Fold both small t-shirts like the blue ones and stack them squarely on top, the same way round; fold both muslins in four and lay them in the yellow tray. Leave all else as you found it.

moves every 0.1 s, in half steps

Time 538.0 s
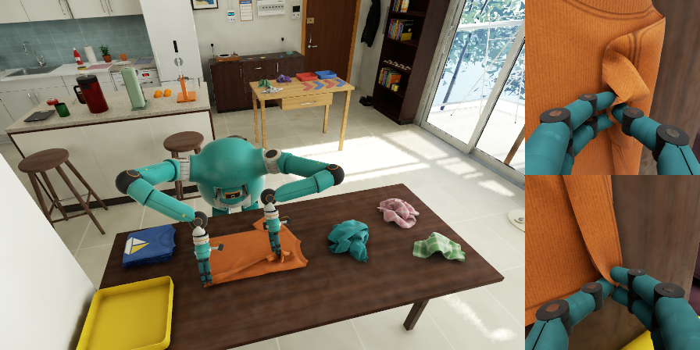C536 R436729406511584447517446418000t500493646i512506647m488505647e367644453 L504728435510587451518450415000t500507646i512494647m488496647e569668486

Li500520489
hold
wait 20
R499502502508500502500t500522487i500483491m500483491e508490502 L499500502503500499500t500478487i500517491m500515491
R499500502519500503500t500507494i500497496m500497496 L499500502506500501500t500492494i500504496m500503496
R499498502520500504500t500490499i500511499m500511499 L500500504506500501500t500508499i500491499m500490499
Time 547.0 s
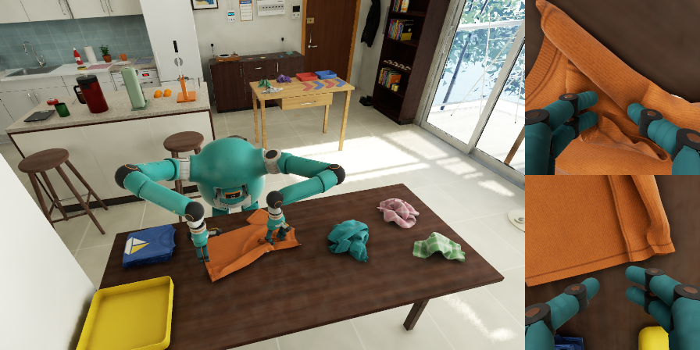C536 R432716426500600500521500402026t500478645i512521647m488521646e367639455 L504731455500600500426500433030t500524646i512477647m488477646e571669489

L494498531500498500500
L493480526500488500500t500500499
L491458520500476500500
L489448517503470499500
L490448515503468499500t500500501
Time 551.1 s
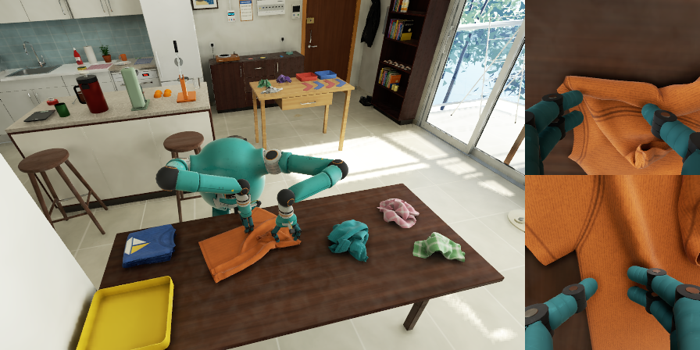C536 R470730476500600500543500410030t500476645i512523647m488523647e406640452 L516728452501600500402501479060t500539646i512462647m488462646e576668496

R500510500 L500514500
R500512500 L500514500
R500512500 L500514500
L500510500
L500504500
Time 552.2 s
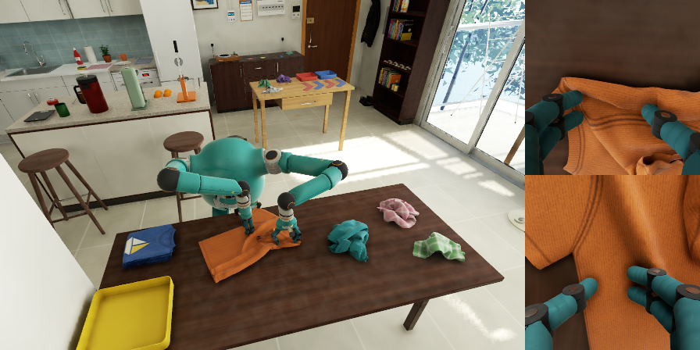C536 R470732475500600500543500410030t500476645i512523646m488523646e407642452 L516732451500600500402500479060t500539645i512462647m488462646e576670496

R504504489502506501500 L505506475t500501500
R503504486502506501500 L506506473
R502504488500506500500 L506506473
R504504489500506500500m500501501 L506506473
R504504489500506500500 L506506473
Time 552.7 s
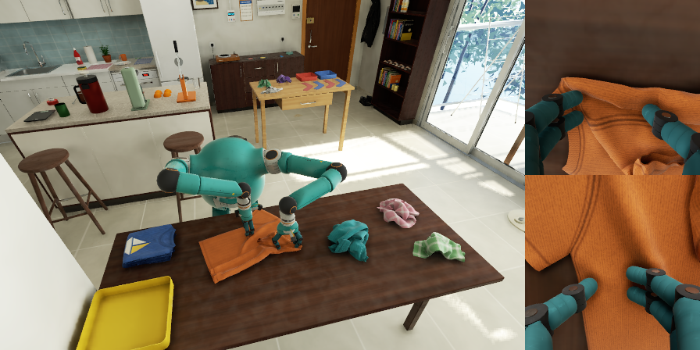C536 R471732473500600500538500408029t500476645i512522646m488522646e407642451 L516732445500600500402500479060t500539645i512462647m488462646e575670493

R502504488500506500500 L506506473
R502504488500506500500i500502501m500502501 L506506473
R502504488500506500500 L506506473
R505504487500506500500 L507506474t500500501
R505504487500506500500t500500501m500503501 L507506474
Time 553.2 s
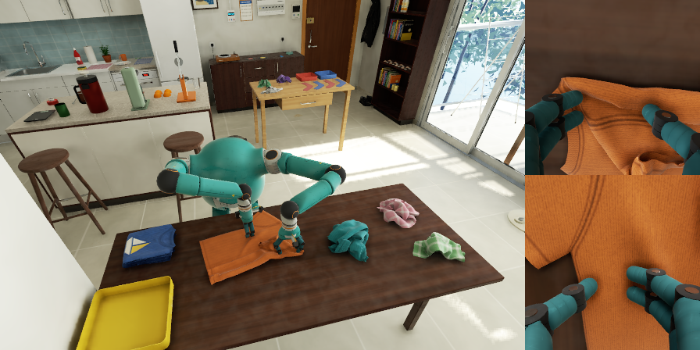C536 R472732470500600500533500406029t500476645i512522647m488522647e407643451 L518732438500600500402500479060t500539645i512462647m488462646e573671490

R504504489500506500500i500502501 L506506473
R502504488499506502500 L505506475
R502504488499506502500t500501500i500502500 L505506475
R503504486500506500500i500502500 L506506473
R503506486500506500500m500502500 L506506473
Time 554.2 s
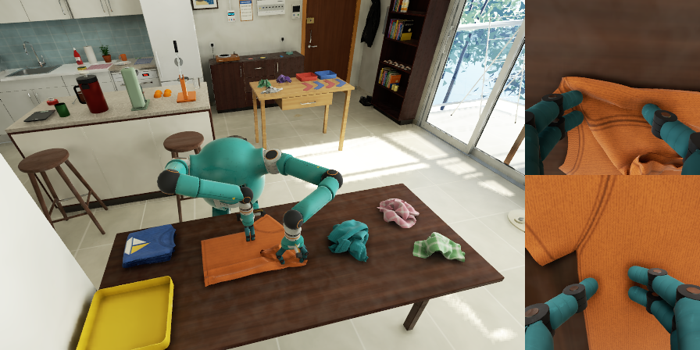C536 R474732465500600501523500403030t500477645i512524647m488524647e407643451 L520732426500600500402500480060t500539646i512462647m488462646e568673484

R504504489m500501500 L506506473
R502504488499504502500t500499500 L506506476e491498491
R500504491499504502500 L504506484e494494494
R499504497i500501500 L504506493
Ri500500501
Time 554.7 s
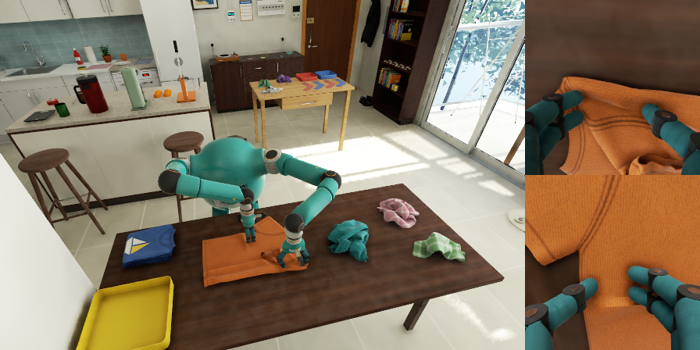C536 R475732463500600500520500402030t500477645i512524646m488524646e408643451 L520732422500600500402500480060t500540646i512462647m488462646e566673481

L503506499500500500500
Rm500500501 Lt500499500
Rt500499501i500499500
R498502499t500503501i500495500m500496500 L501504498t500496500i500504500m500504500
R498488499t500504499i500495499m500496499 L503490499t500488500i500512500m500512500
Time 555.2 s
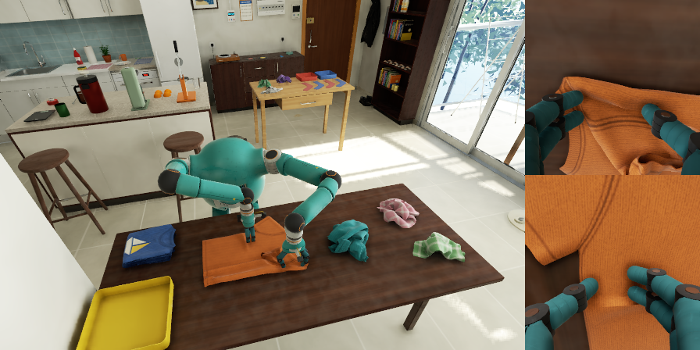C536 R474731463500600500520500402028t500478646i512522647m488523647e407643451 L520731422499600500402499480058t500538646i512463647m488464646e566673482

R496472498t500514495i500487496m500488496 L502474501t500488500
R496460498t500522491i500482494m500482494 L501462503t500488500i500512500m500512500
R492460498t500516494i500487496m500487496 L495458504501498498500t500494500i500504500m500504500
R476460485t500491504i500507503m500506503 L487454511501486498500t500489497i500508498m500507498
R458460468 L476448514500472500500t500480493i500515496m500514496
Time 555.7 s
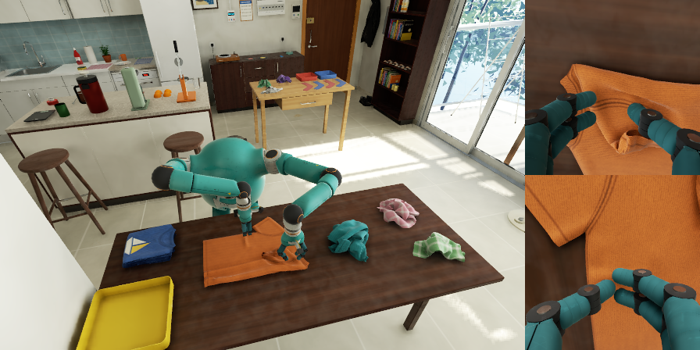C536 R471721461500600500521500402005t500490642i512511644m488512644e402639452 L519721424500600500404500473027t500522645i512477646m488477646e566669482

R451464464e442484502 L472448517500468500500t500496500i500505500m500504500
R469480478 L483468511500480500500m500501501
R490494492 Lt500499501i500502500m500501501
L502500501t500503501i500498501m500499501
hold
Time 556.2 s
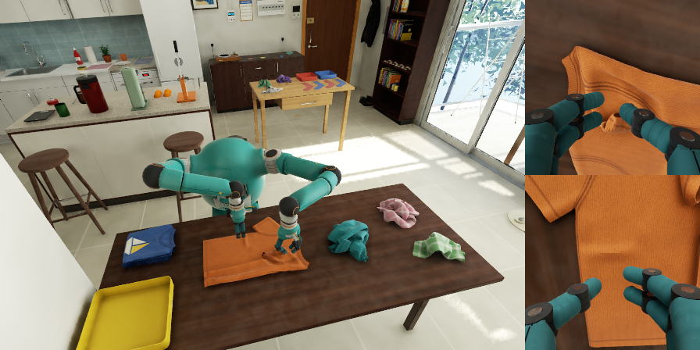C536 R465718457500600500521500402022t500480645i512519647m488519647e394637452 L516715425500600500408500461017t500517644i512483646m488482646e565666482

hold
R478486486 L489480508500486500500
R459470471 L478458515500474500500
R451464464 L472448519500470500500
R451466464 L472448517500468500500
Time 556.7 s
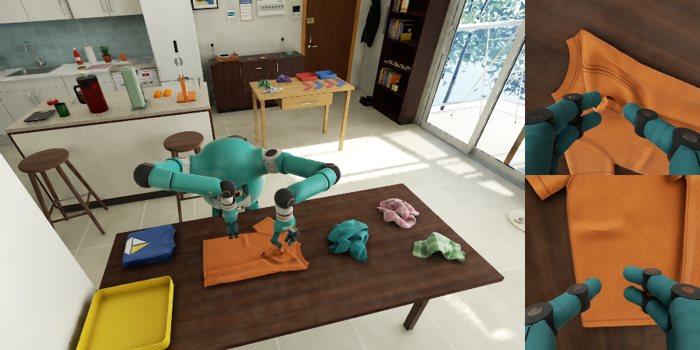C536 R457712451500600500521500402022t500480645i512519647m488519647e386636453 L511706429500600500416500445021t500519645i512481647m488481646e564663481

R451466464 L473450515500468500500
R451466464 L474450518501468498500
R453466465e456490514 L474450518501468498500
R453466465 L472450517500470500500
R453464465 L472450517500470500500e485456503
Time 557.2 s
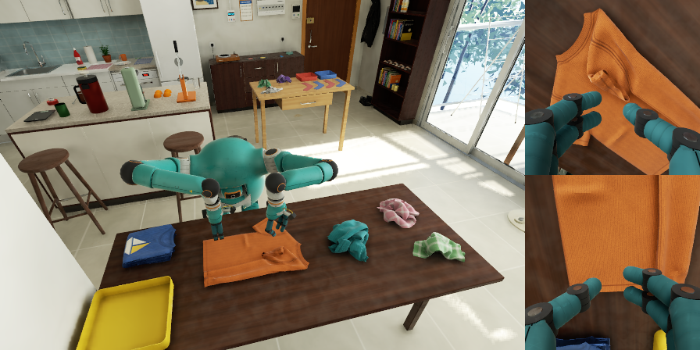C536 R444702441500600500521500402022t500480645i512519647m488519647e373635456 L504693433500600500436500423021t500519645i512481647m488481646e560657479

R454468468 L475454516500470500500e482452504
R470480479 L485470510500482500500
L495490504502494501500
hold
hold
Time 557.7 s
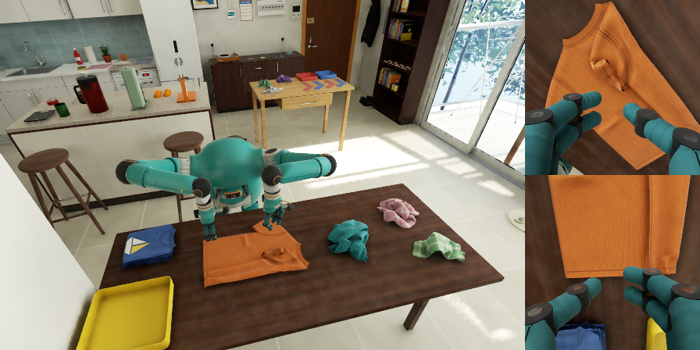C536 R440699437500600500521500402022t500480645i512519647m488519647e368635457 L501687435500600500445500416021t500519645i512481647m488481646e558650480

B499500501
B490499505
B475498514
B461497522
R499494511 B454496526
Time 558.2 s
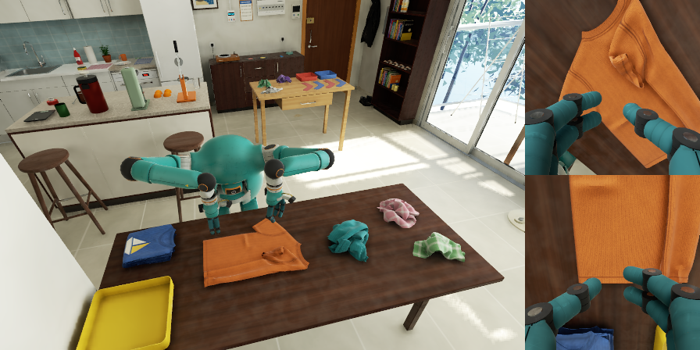C536 R443699449500600500525500403022t500480645i512519647m488519647e370635463 L504687449500600500449500414021t500519645i512481647m488481646e558650493

L500498504 B456496524
B468497518
B485498508
hold
hold
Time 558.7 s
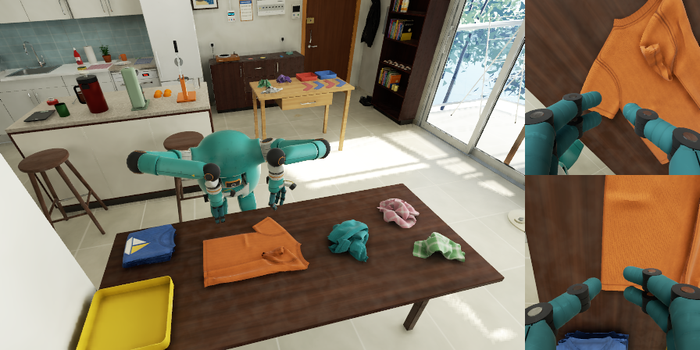C536 R444699460500600499529499404022t500480645i512519647m488519647e371635474 L506688463500600500453500412021t500519645i512481647m488481646e558650513

hold
hold
hold
hold
hold
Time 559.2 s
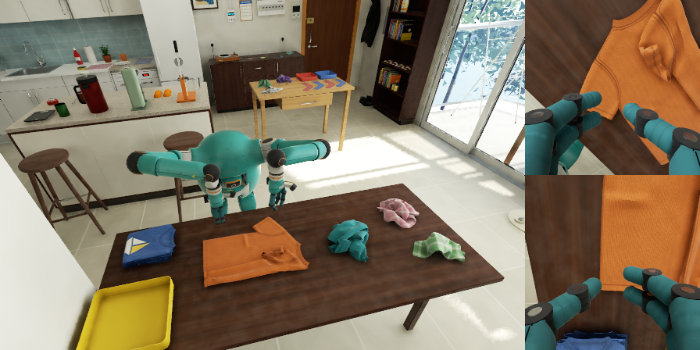C536 R444699460500600500529500404022t500480645i512519647m488519647e371635473 L506688463500600500453500412021t500519645i512481647m488481646e558650513

R487516499500502500500t500499500i500501500m500501500 L492524518500490500500t500502500i500499500m500499500
R470530500500504500500 L485548535500482500500
R464538499500504500500 L481560542500478500500
R464538499500504500500 L481558542500478500500
R466538500500506500500 L481558542500478500500
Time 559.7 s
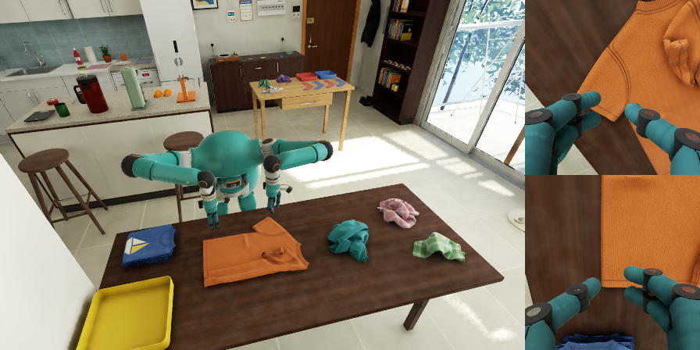C536 R437707459500600499526499403024t500479645i512520647m488520647e365638473 L502700472500600500468500405024t500521645i512480647m488480646e562654515

R466538500500506500500 L481558542500478500500
R466536500502504501500 L481558542500478500500
R464536499502504501500 L482556540500478500500
R465538497500506500500e472512505 L482556540502476501500e504510505
R469538499e477512505 L482556540502478501500
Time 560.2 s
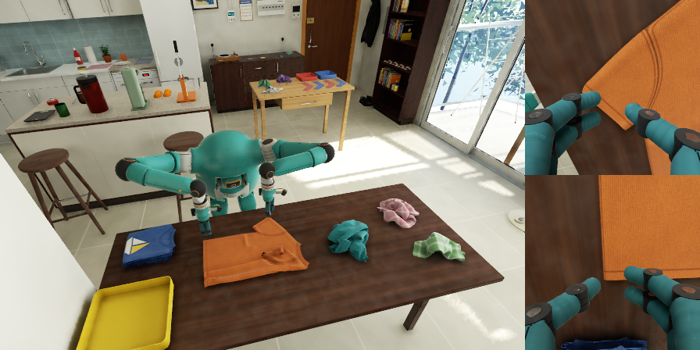C536 R428717459500600500521500402024t500479645i512520647m488520647e357643474 L497716483500600500489500401024t500521645i512480647m488480646e565658516

R479540500500502500500e487514499 L488552530500488500500
R493542501e499516493 L495548518
R500544500e506516489 L499544511
R500542500e506518489 L500540509
R500526500e503510495 L500524504500500500500
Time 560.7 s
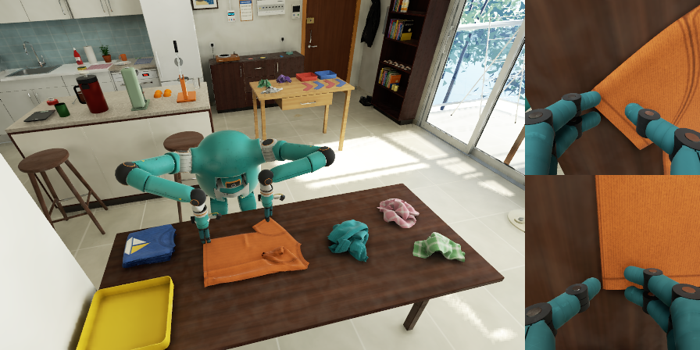C536 R426728459500600500520500402024t500479645i512520647m488520647e356647472 L496728488500600500493500400024t500521645i512480647m488480646e565662516

L499508502
hold
hold
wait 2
R500506500496500500500 L500506500
R500512500494500499500 L500512500
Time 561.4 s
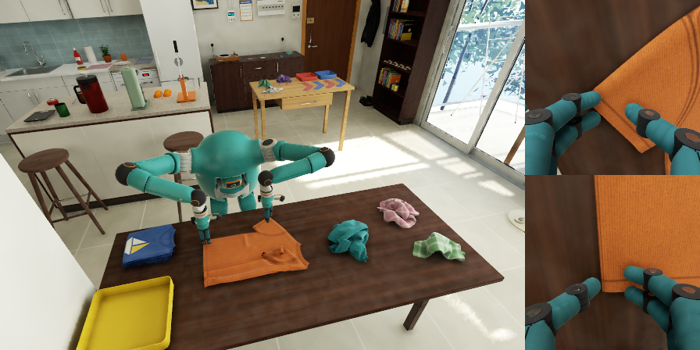C536 R426729459500600498521498402024t500479645i512520647m488520647e356647472 L496729488500600500493500400024t500521645i512480647m488480646e565663515

R500514500494500499500 L500514500
R500514500492500498500 L500512500
R499514502492500498500 L500512500
R499512502494500499500 L500512500
R500508500496500500500 L500508500
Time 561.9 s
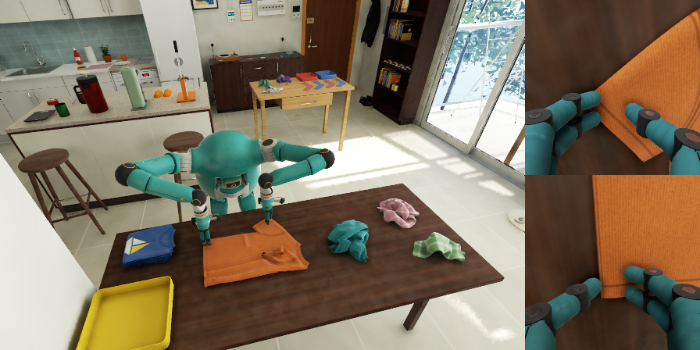C536 R426732459502600492520492402023t500480645i512520647m488520647e356648472 L496732488500600500493500400024t500521645i512480647m488481646e565665515

hold
Rt500499501 Lm500499501
Rt500498501 Lt500500501
Rt500502501i500495500m500495500 Lt500497501i500504500m500503501
R500508496t500503501i500494500m500494500 L500502496t500496500i500505500m500504500
R501508494 L501504494t500495500m500505500
R500510491t500504500i500494499m500494499 L500504491t500494500i500505500m500505500
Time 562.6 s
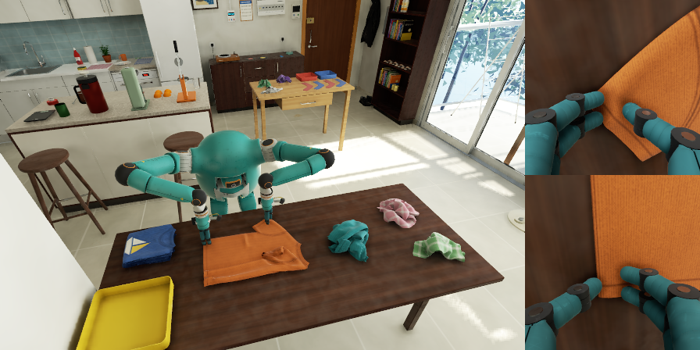C536 R426732459502600492521492403018t500481646i512515647m488515647e356648472 L496732487500600500493500400017t500518645i512484647m488484646e565665515

R501510489t500505500i500494500m500494500 L500502491i500505500m500504500
R500510488t500505500 L499502493t500495500i500505500m500504500
R501510489t500505500i500495500m500495500 L499504493t500495500i500505500m500504500
R500508491t500504500i500495500m500495500 L500504491t500495500i500505500m500504500
R500508491t500504500i500495500m500495500 L500502491t500495500i500505500m500504500
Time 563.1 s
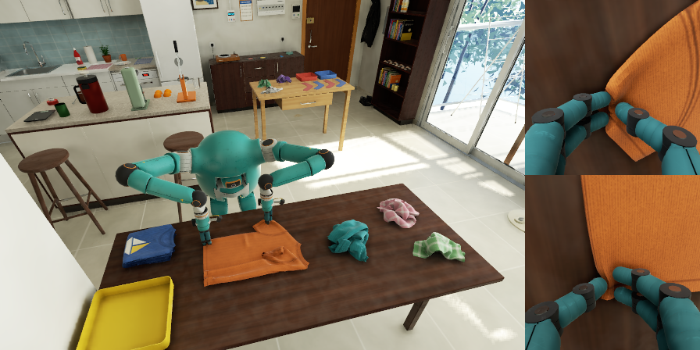C536 R427732457502600492521492402005t500486645i512508647m488508647e356648472 L495732485500600500493500400003t500511645i512490647m488490646e565665514

Rt500504500i500495500m500495500 Lt500495500i500505500m500504500
Rt500504500i500495500m500495500 Lt500495500i500506500m500504500
Rt500504500i500495500m500495500 Lt500495500i500506500m500504500
Rt500505500 Lt500495500i500506500m500504501
Rt500504498i500496498m500496498 Lt500499499i500505499m500505500
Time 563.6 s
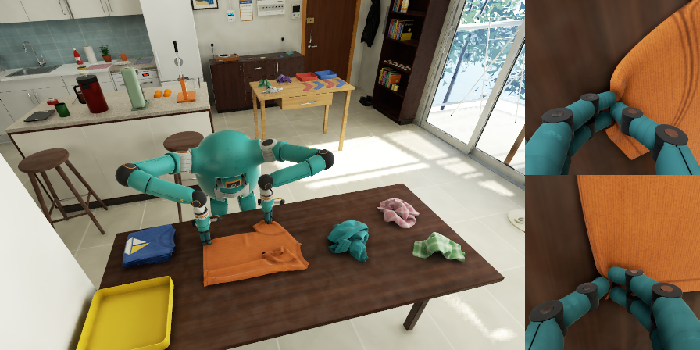C536 R427732456502600491521491403000t500489646i512503647m488504648e356648472 L495732485500600500493500400000t500506646i512496648m488493647e564665514

Rt500514493i500489494m500488494 Lt500499499m500506499
R498510499t500523488i500482490m500481490 Lt500492496i500506497m500506497
Rt500526486i500480489m500479489 Lt500483492i500512494m500512494
Rt500525486m500480489 Lt500475486i500518490m500518490
Ri500481490 Lt500474484i500518489m500520489
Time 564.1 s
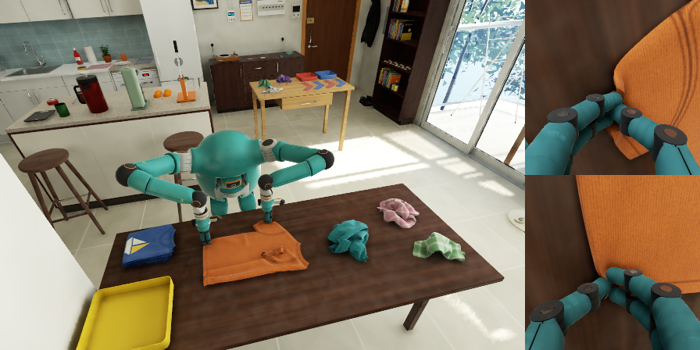C536 R427732456502600491521491403000t500490645i512502646m488503647e356649472 L495732485500600500493500400000t500504646i512502646m488494647e564665514

Li500516490
Lt500477486
Lt500481488i500515491m500513493
hold
hold
R498500499504500500500 L500486496502500501500
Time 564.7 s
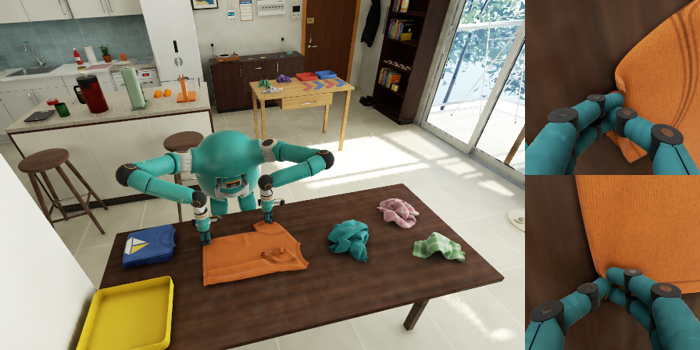C536 R427732456502600491521491403000t500490645i512502646m488503647e356649472 L495732485500600500493500400000t500500643i512503645m488501644e564665514

R499488497510500503500 L501466494504498500500
R499482493512500502500 L502456488506498501500
R502480492512500502500 L504456484506498501500
R501484489512502502500 L504460477506498501500
R503484486512500502500 L506462472506498501500
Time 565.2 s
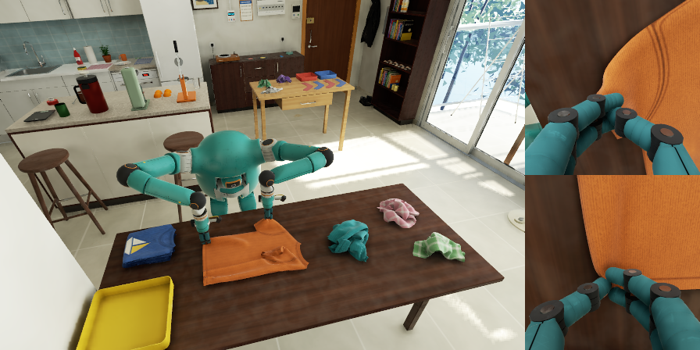C536 R427727454500600502520502402000t500490645i512501646m488503647e358648471 L496721480499600505494505400000t500499643i512503645m488501644e563662513

R504486484512500502500 L507464467506498501500
R504486484511500504500e517496494 L507468463506498501500
R502492488508500502500e514494496 L506480473
hold
R500500500
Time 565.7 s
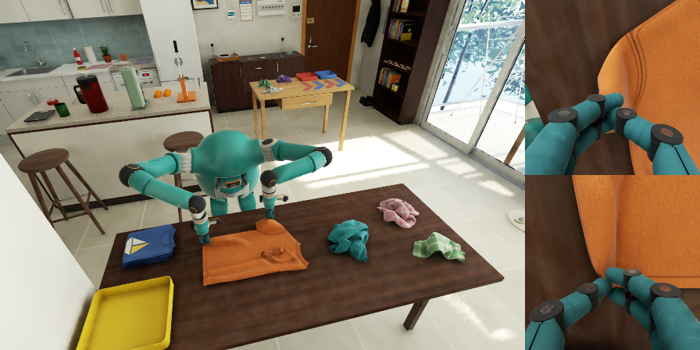C536 R428725451498600510521510403000t500490645i512501646m488503647e361648470 L498715474498600509495509400000t500499643i512503645m488501644e561660511

hold
L500500500
hold
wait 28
R500496491506500501500 L504490480502498501500
R503492481510500503500 L509480459506498501500
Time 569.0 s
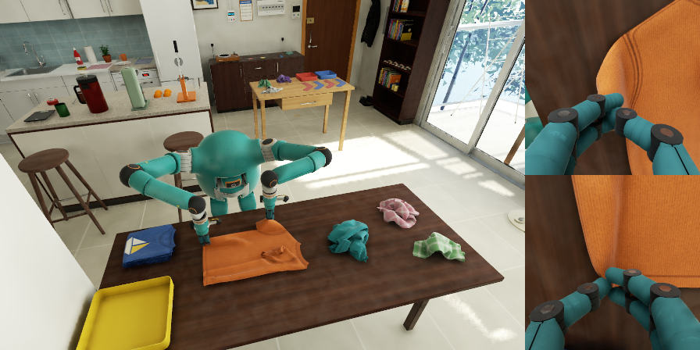C536 R428724450498599512520512403000t500490645i512501646m488502647e361648470 L498714472498600510496509401000t500499643i512503645m488501644e561660511

R505492475511500504500 L510478448506498501500
R505494475512500502500 L510482448506498501500e474494477
R506496476512500502500 L511486447504498500500e472494476
R505496475512500502500 L510490444504498500500e472498476
R506498473511500501500 L511496442506498501500
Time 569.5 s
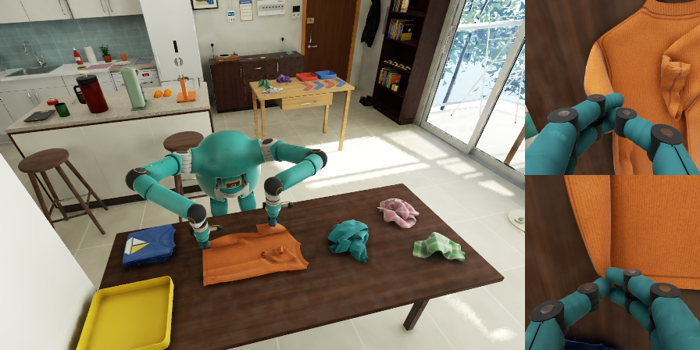C536 R429723444495597523520524405000t500490645i512501646m488502647e368651466 L501710457497599516498516401000t500499643i512503645m488502644e554659505

R505500475511500501500 L512502445506498501500
R505502475511500504500 L511506447504498500500
R505504475511500504500 L511508447504498500500
R505506475510500503500 L510514448504498500500
R504508480512500502500 L509518450504498500500
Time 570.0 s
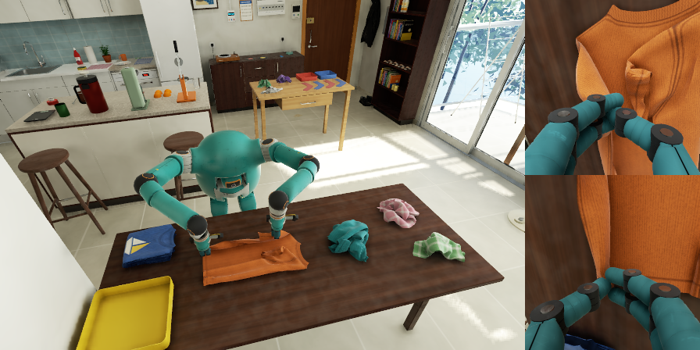C536 R431723437493594534519534408000t500490645i512501646m488502647e376655463 L504712443495598521500521402000t500499643i512503645m488502644e544662497

R503510481512500502500 L509522455504498500500
R503512481512500502500 L509524459504498500500
R504512484510500503500 L508528465504500500500
R503512486510500503500 L506530469504500500500
R502514488511500504500 L506532473504498500500
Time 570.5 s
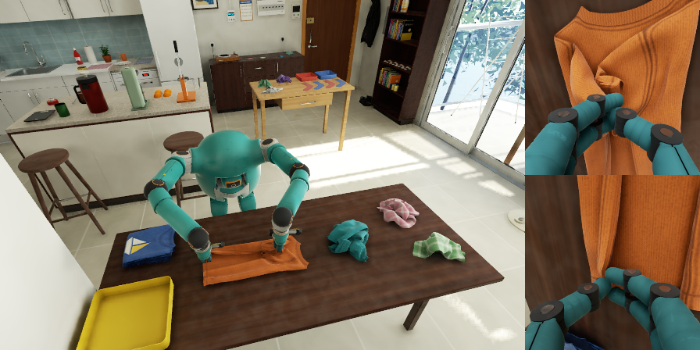C536 R431727433491589544518545413000t500490645i512501646m488502647e385662461 L506719433494596526501527404000t500499643i512503645m488502644e533667490

R503514490512500502500 L504534480504498500500
R501516494512500502500 L503536486504498500500
R500514496511500501500 L502534492504498500500
R501510498506500501500 L500522496
hold
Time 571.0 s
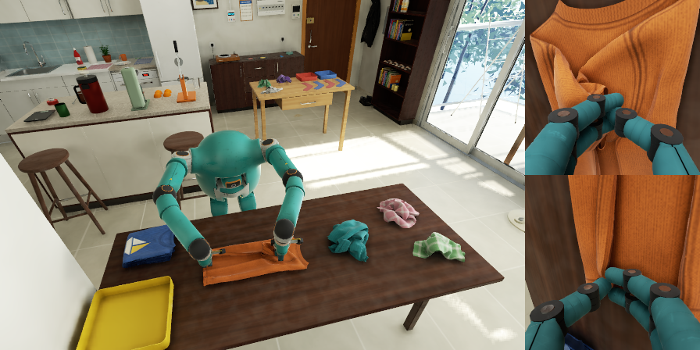C536 R432730432489585552518553417000t500490645i512501646m488502647e393668460 L507727431493595530502530405000t500499643i512503645m488502644e525672487

hold
hold
hold
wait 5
L502500492498500499500
R499500497 L505502487496500498500
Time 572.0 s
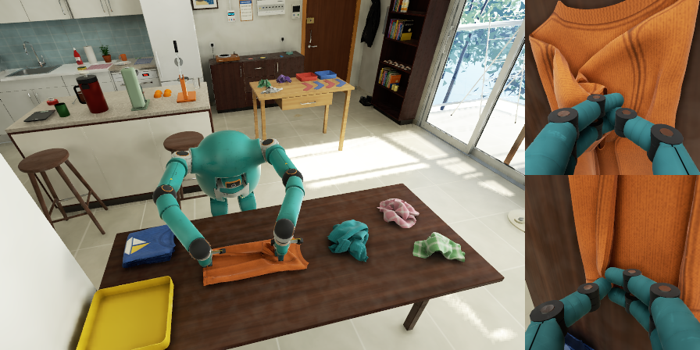C536 R432730432489585551518553417000t500490645i512501646m488502647e393668460 L507727430494595529502529404000t500499643i512503645m488502644e525672486

L504504484494500499500
R501500498 L505504482492500498500
R501500498 L505504482492500498500
L504502484494500499500t500506502i500493502m500493503
R499502497 L504502484494500499500
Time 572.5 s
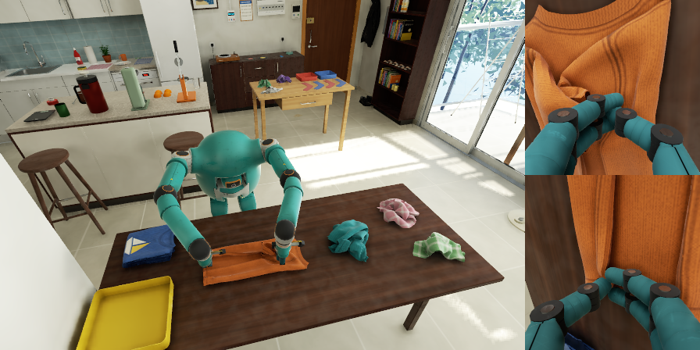C536 R432730431489585552518553417000t500490645i512501646m488502647e393669460 L508728425495597524503524403000t500500643i512502645m488501644e522673486

R502502496 L504502484492500498500
R501500498 L501502489t500499499i500500499m500499500
hold
Lt500501500i500499500m500498501
Lt500504501i500497501m500495502
